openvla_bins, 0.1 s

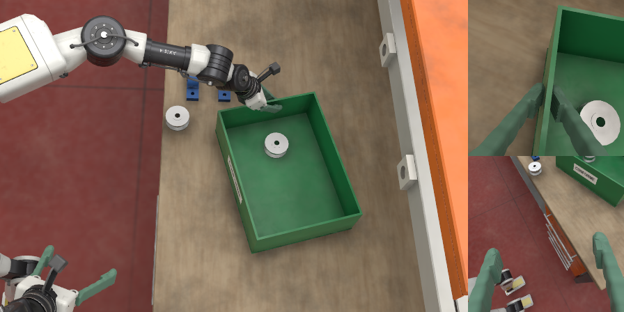R -314 223 1143, 18 -25 95, 94 32 -10, 124. L 123 -152 1683, 52 22 83, 27 88 -40, 5. Camera 1521, 8 -44 -90

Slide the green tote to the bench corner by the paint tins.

128 128 128 128 128 128 255 126 134 125 128 129 130 1
